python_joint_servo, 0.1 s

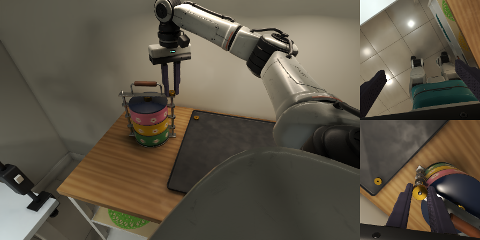R joints 95 65 -79 72 87 -105 -142, 489 -496 230, 0 0 -100, 51 86 0, 27. L joints 139 21 -89 88 -44 108 -105, 332 68 469, 0 0 -100, 0 -100 0, 128. Torso joints 393. Base. Head -53 39. Camera 122 -68 553, 47 -62 -63, -79 -61 0
right.servo_j([1.653, 1.130, -1.387, 1.261, 1.523, -1.832, -2.481])
right.gripper.move(0.027)
left.servo_j([2.419, 0.372, -1.549, 1.530, -0.763, 1.891, -1.836])
left.gripper.move(0.128)
torso.move(0.393)
base.move(0.000, 0.000, 0.000)
head.move(-0.918, 0.684)

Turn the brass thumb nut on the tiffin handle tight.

right.servo_j([1.649, 1.130, -1.382, 1.261, 1.521, -1.834, -2.385])
right.gripper.move(0.000)
